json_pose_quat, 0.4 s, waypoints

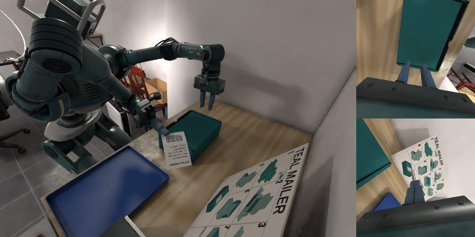R 473 -165 164, 87 -43 -26, 15 -26 95, 0. L 573 58 162, -1 -1 -100, -93 37 1, 28. Base. Camera 632 -559 512, -23 79 -56, 96 29 1
{"right": {"position": [0.473, -0.165, 0.164], "rotation": [0.490, 0.706, 0.359, 0.364], "gripper": 0.000}, "left": {"position": [0.573, 0.058, 0.162], "rotation": [0.006, 0.561, -0.828, -0.001], "gripper": 0.028}, "base": [0.000, 0.000, 0.000]}

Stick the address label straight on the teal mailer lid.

{"right": {"position": [0.478, -0.064, 0.153], "rotation": [0.395, 0.606, 0.510, 0.465]}, "left": {"position": [0.573, 0.058, 0.163]}}
